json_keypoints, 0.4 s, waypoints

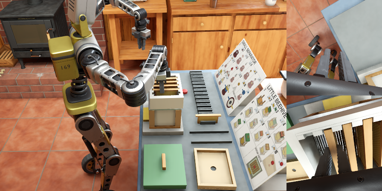R 354 -287 1051, 6 -2 -100, 34 94 0, 13. L 400 160 1053, 0 0 -100, 50 -86 0, 18. Base. Camera -65 -1314 1877, 24 75 -61, 95 -32 -4
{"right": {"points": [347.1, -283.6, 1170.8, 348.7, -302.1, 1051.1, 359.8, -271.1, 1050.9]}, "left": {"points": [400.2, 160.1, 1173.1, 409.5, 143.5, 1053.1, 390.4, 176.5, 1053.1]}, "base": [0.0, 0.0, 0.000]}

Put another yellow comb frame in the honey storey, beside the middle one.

{"right": {"points": [347.1, -283.7, 1170.7, 346.1, -309.2, 1051.1, 362.4, -264.0, 1050.9]}, "left": {"points": [400.5, 160.0, 1173.2, 409.8, 143.5, 1053.2, 390.7, 176.4, 1053.2]}}
